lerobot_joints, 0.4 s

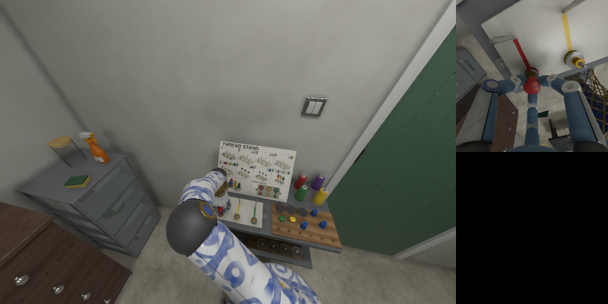R joints -82 55 -53 101 54 54 144, 394 335 60, 0 -1 -100, -75 -67 1, 23, tips 0 -19 146, 15 12 146, -17 11 147. Torso joints 550. Base. Camera 20 177 784, 73 23 -65, 30 -95 0
{"j1.pos": -82.4, "j2.pos": 54.6, "j3.pos": -52.9, "j4.pos": 101.3, "j5.pos": 53.6, "j6.pos": 53.7, "j7.pos": 144.1, "grip.pos": 16, "thumb_x.pos": 0.0, "thumb_y.pos": -19.4, "thumb_z.pos": 146.4, "index_x.pos": 15.2, "index_y.pos": 12.0, "index_z.pos": 146.5, "middle_x.pos": -16.9, "middle_y.pos": 10.8, "middle_z.pos": 146.8, "t1.pos": 549.9, "forward.pos": 0.0, "left.pos": 0.0, "turn_left.pos": 0.0}

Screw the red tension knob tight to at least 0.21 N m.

{"j1.pos": -79.4, "j2.pos": 51.7, "j3.pos": -47.8, "j4.pos": 101.4, "j5.pos": 48.6, "j6.pos": 50.3, "j7.pos": 116.7, "grip.pos": 21, "thumb_x.pos": 0.0, "thumb_y.pos": -23.5, "thumb_z.pos": 146.3, "index_x.pos": 18.9, "index_y.pos": 13.2, "index_z.pos": 145.5, "middle_x.pos": -20.0, "middle_y.pos": 12.1, "middle_z.pos": 146.1, "t1.pos": 550.7, "forward.pos": 0.0, "left.pos": 0.1, "turn_left.pos": 0.0}
